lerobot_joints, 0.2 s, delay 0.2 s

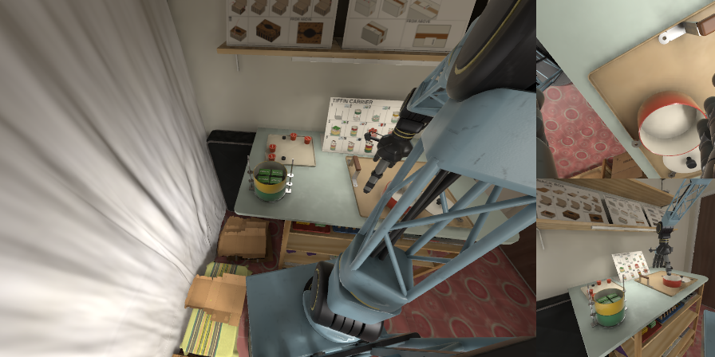R joints 26 4 -16 120 2 57 7, 422 -320 182, -1 1 -100, 64 -76 -1, 152, tips 0 -99 172, 30 96 175, 0 97 175, -30 97 175. Torso joints 472. Base. Camera 18 189 697, 66 -12 -74, -18 -98 0
{"j1.pos": 26.2, "j2.pos": 4.4, "j3.pos": -16.1, "j4.pos": 119.8, "j5.pos": 1.8, "j6.pos": 56.7, "j7.pos": 6.6, "grip.pos": 100, "thumb_x.pos": 0.0, "thumb_y.pos": -98.8, "thumb_z.pos": 172.2, "index_x.pos": 30.3, "index_y.pos": 96.4, "index_z.pos": 174.7, "middle_x.pos": 0.0, "middle_y.pos": 96.8, "middle_z.pos": 174.8, "ring_x.pos": -30.3, "ring_y.pos": 96.9, "ring_z.pos": 174.7, "t1.pos": 471.8, "forward.pos": 0.0, "left.pos": 0.0, "turn_left.pos": 0.0}

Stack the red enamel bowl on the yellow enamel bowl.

{"j1.pos": 35.2, "j2.pos": 12.7, "j3.pos": -17.8, "j4.pos": 114.7, "j5.pos": 4.9, "j6.pos": 53.3, "j7.pos": 2.1, "grip.pos": 100, "thumb_x.pos": 0.0, "thumb_y.pos": -99.1, "thumb_z.pos": 172.1, "index_x.pos": 30.3, "index_y.pos": 96.2, "index_z.pos": 174.6, "middle_x.pos": 0.0, "middle_y.pos": 96.7, "middle_z.pos": 174.8, "ring_x.pos": -30.3, "ring_y.pos": 97.6, "ring_z.pos": 174.1, "t1.pos": 472.6, "forward.pos": 0.1, "left.pos": 0.0, "turn_left.pos": 0.0}
